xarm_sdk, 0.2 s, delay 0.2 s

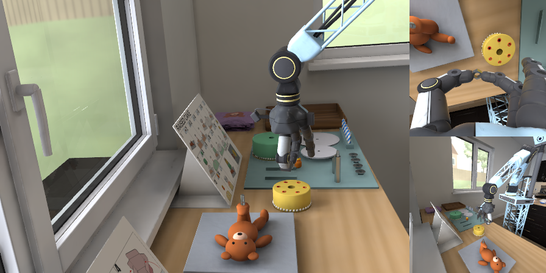R 622 405 939, 0 -5 -100, 6 -100 5, 14, tips 0 -21 157, 30 101 174, 0 17 160, -30 100 174. Camera 235 1447 1398, 51 -81 -31, -86 -51 -9
arm.set_servo_cartesian([622.2, 404.7, 938.8, 177.3, 0.1, 3.6])
arm.set_gripper_position(78)
arm.move_thumb(0.0, -20.6, 157.3)
arm.move_index(30.3, 100.9, 173.6)
arm.move_middle(0.0, 16.7, 159.5)
arm.move_ring(-30.3, 99.8, 173.7)

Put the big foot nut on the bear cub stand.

arm.set_servo_cartesian([667.2, 495.2, 948.6, 177.3, -0.4, 17.4])
arm.set_gripper_position(1)
arm.move_thumb(0.0, -18.7, 156.2)
arm.move_index(30.3, 100.7, 173.7)
arm.move_middle(0.0, 11.9, 157.5)
arm.move_ring(-30.3, 100.5, 173.9)
